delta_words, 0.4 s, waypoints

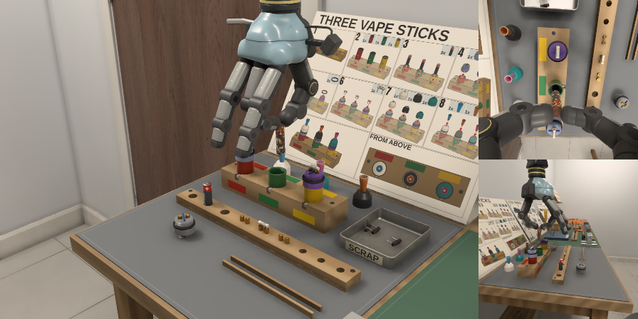R 52 303 789, -1 100 -2, -72 -3 -70, 6, tips 0 -17 158, 30 108 170, 0 13 160, -30 100 173. Camera 448, -1 42 91, 100 3 0

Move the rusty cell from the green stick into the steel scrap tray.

R right 53 up 8 near 57 tipnear 9 tipright 5 close 6t500502499i500494504m500495498r500500500
